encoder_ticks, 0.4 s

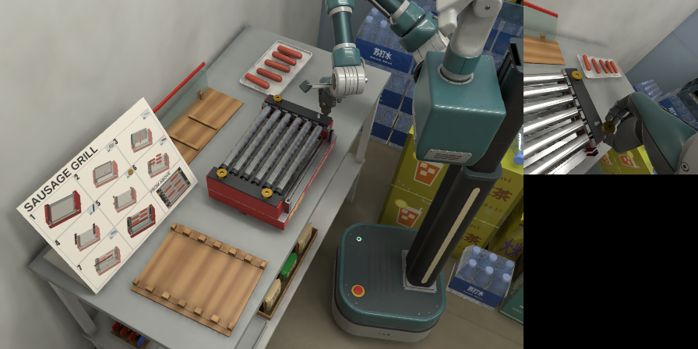R joints 123 24 -117 137 -78 98 -1, 333 -106 159, 1 0 -100, 25 -97 0, 18, tips 15 31 124, 21 64 125, 4 65 125, -12 59 122, -28 61 109. Torso joints 624. Base. Camera 382 955 1196, 8 -61 -79, -99 -13 1
3442,2316,717,3609,1160,3161,2040,18,15,31,124,21,64,125,4,65,125,-12,59,122,-28,61,109,624,0,0,2048

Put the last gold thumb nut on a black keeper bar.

3426,2327,696,3578,1122,3161,2004,4,16,49,118,20,54,122,4,57,122,-12,59,122,-27,62,109,624,0,0,2048
